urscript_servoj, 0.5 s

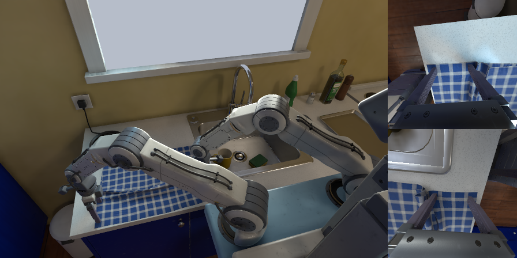R joints -55 58 85 3 38 -38, 559 224 925, -4 0 -100, -100 0 4, 78. L joints 58 64 71 -3 46 -146, 554 647 926, -4 0 -100, 100 0 -4, 79. Torso joints 837. Camera 17 396 1783, 72 -19 -67, -25 -97 1
servoj([-0.9544, 1.0131, 1.4893, 0.0557, 0.6592, -0.6636]) # right
rq_move(6) # right
servoj([1.0192, 1.1158, 1.2424, -0.0493, 0.8039, -2.5530]) # left
rq_move(4) # left
set_torso([0.837])

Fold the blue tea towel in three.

servoj([-0.9642, 1.0092, 1.5179, 0.0074, 0.6113, -0.6162]) # right
rq_move(4) # right
servoj([1.0310, 1.1111, 1.2700, -0.0057, 0.7602, -2.5945]) # left
rq_move(3) # left
